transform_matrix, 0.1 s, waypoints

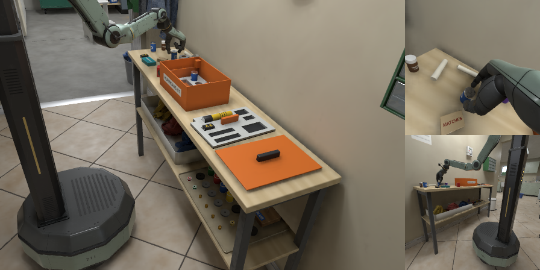R 689 327 863, 0 20 -98, 100 0 0, 26, tips 20 25 148, 20 87 150, 8 52 89, -13 48 79. Base. Camera -27 -1326 1471, 41 72 -55, 89 -46 6
matrix: 0.004 1.000 -0.004 0.689 0.979 -0.003 0.204 0.327 0.204 -0.005 -0.979 0.863; gripper: 0.026; thumb: 0.020 0.025 0.148; index: 0.020 0.087 0.150; middle: 0.008 0.052 0.089; ring: -0.013 0.048 0.079
base: 0.000 0.000 0.000

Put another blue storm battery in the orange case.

matrix: -0.002 1.000 -0.002 0.688 0.979 0.002 0.203 0.330 0.203 -0.002 -0.979 0.855; gripper: 0.024; thumb: 0.019 0.026 0.148; index: 0.020 0.086 0.150; middle: 0.007 0.052 0.089; ring: -0.013 0.048 0.080
